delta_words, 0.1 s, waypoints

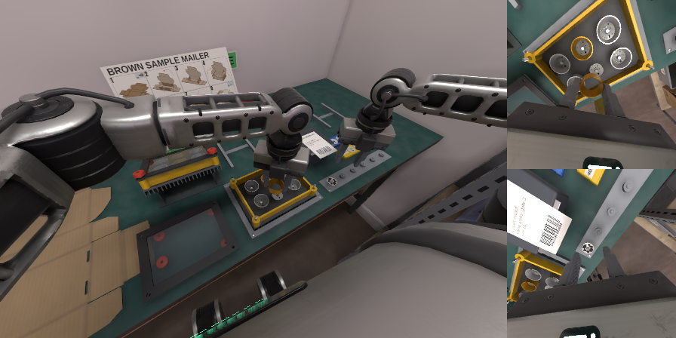R 275 363 339, 0 100 0, 96 0 -28, 42. L 59 364 255, 0 100 -1, 96 0 -27, 40. Base. Head -23 50. Camera 461, 0 77 64, 100 0 0

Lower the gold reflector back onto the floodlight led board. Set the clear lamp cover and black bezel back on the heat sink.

R left 1 tipaway 0 L right 12 down 26 away 8 tipaway 0 close 1 B500500500 E503500
